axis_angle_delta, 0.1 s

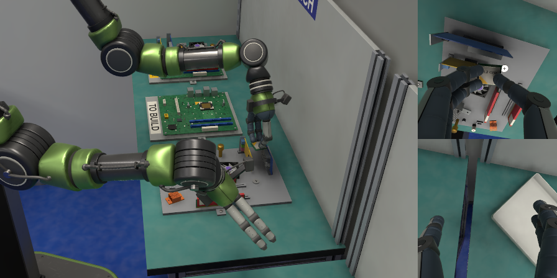R 697 -105 167, 60 13 -79, 52 -81 26, 126, tips 0 -75 146, 12 74 147, -12 74 147. L 642 270 105, 1 0 -100, 58 -81 1, 14, tips 0 17 145, 12 -14 146, -12 -14 146. Base. Camera 806 -868 920, -21 79 -58, 96 27 2

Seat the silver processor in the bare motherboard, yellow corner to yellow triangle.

right position: 0.0 0.0 0.0; rotation: 0.17 -0.90 -0.41 0.1
left position: -4.6 5.5 0.0; rotation: 0.08 0.25 -0.97 2.1; gripper: 0.0; thumb: 0.0 -1.0 -0.4; index: 0.0 0.8 -0.3; middle: 0.0 0.8 -0.3
base: 0.0 0.0 0.0
